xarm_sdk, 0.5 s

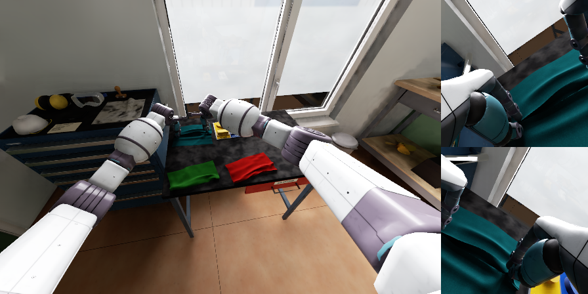R 956 -51 845, 0 0 -100, 100 0 0, 0, tips 20 55 152, 30 65 155, 6 60 153. L 962 131 821, 0 0 -100, -100 1 0, 8, tips 21 -44 154, 30 -69 156, 6 -77 155. Base. Head -10 45. Camera 203 -14 1426, 70 -12 -71, -17 -99 0
right.set_servo_cartesian([956.2, -51.1, 844.8, 179.9, 0.0, 89.8])
right.set_gripper_position(0)
right.move_thumb(20.5, 54.5, 152.1)
right.move_index(30.3, 65.0, 155.1)
right.move_middle(6.1, 60.4, 152.7)
left.set_servo_cartesian([961.7, 130.5, 821.4, 180.0, -0.2, -90.5])
left.set_gripper_position(59)
left.move_thumb(21.5, -44.4, 153.6)
left.move_index(30.1, -68.8, 156.0)
left.move_middle(5.5, -77.3, 154.7)
base.move(0.0, 0.0, 0.0)
head.move(-9.9, 45.1)

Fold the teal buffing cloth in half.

right.set_servo_cartesian([956.6, -51.0, 844.2, 179.9, 0.0, 89.8])
right.move_thumb(20.5, 51.2, 152.0)
right.move_index(30.7, 64.3, 154.4)
right.move_middle(5.5, 63.9, 154.2)
left.set_servo_cartesian([960.5, 130.6, 817.4, 179.7, -0.1, -90.5])
left.set_gripper_position(0)
left.move_thumb(21.4, -53.9, 153.6)
left.move_index(29.6, -63.3, 154.4)
left.move_middle(5.5, -76.5, 154.2)
base.move(0.1, -0.1, 0.0)
head.move(-9.8, 45.0)
